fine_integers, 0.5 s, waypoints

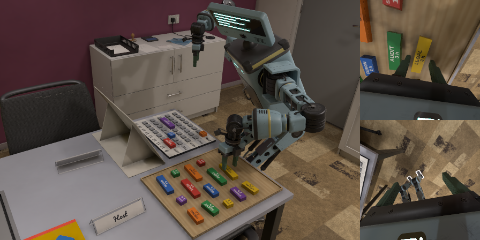R 334 -333 229, 0 1 -100, -35 -94 -1, 110. L 368 506 51, -1 1 -100, -94 -33 0, 48. Base. Camera 839 1611 945, -18 -85 -50, -98 19 4
33444,-33251,22945,-30850,5522,82,11000,36805,50601,5101,-25628,18130,135,4803,0,0,0

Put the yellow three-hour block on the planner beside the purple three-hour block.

33417,-33227,22938,-30864,5558,82,11000,36824,50670,2846,-25306,18581,146,4803,11,-6,-5
